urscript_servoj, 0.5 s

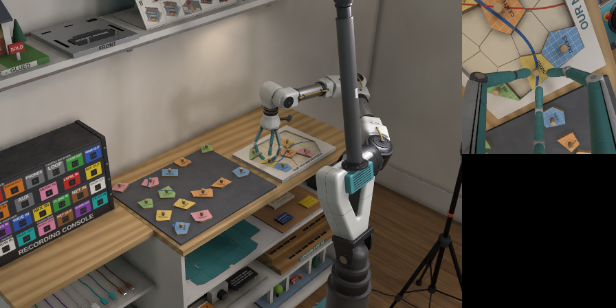R joints 120 45 -89 126 108 -94 -37, 518 -122 50, 0 0 -100, -47 88 0, 32, tips 0 -23 199, 19 11 199, -19 11 199. Torso joints 194. Base. Camera -781 1449 1332, 59 -61 -53, -72 -69 0
servoj([2.0892, 0.7903, -1.5493, 2.1923, 1.8804, -1.6387, -0.6438])
rq_move(209)
set_thumb([0.000, -0.023, 0.199])
set_index([0.019, 0.011, 0.199])
set_middle([-0.019, 0.011, 0.199])
set_torso([0.194])
set_base([0.000, 0.000, 0.0000])

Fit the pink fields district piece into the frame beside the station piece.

servoj([2.1423, 0.4900, -1.5228, 2.0806, 1.9508, -1.6048, -0.3569])
rq_move(205)
set_thumb([0.000, -0.024, 0.200])
set_index([0.020, 0.012, 0.200])
set_middle([-0.020, 0.012, 0.199])
set_base([0.000, 0.000, -0.0001])
